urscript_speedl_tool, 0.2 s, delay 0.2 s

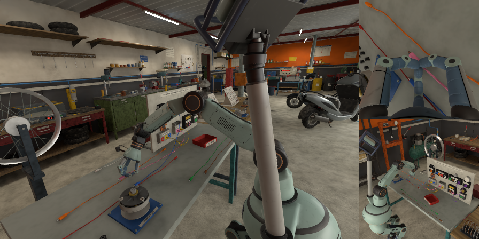R -309 502 731, -37 80 -48, 48 60 64, 1, tips 0 -7 130, 8 3 133, -9 3 133. Base. Camera 1333, -1 28 96, 100 5 0

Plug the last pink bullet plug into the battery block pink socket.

speedl(in_tool([0.000, 0.000, 0.000, 0.00, 0.00, 0.00]), a=5)
rq_move(255)
set_thumb([0.000, 0.000, 0.000])
set_index([0.000, 0.000, 0.000])
set_middle([0.000, 0.000, 0.000])
set_base([0.000, 0.000, 0.00])
